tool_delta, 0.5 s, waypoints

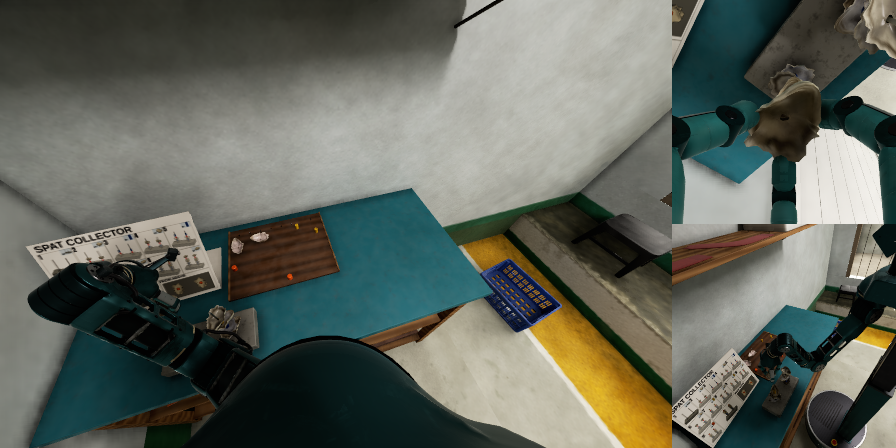R -422 534 187, -10 99 -3, 45 2 -89, 41, tips 0 -28 152, 25 14 152, -26 15 152. Base. Camera 785, 0 77 64, 100 0 0

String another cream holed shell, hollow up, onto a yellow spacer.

R464528515495501481485t500507498i492494497m506496498 B500500500
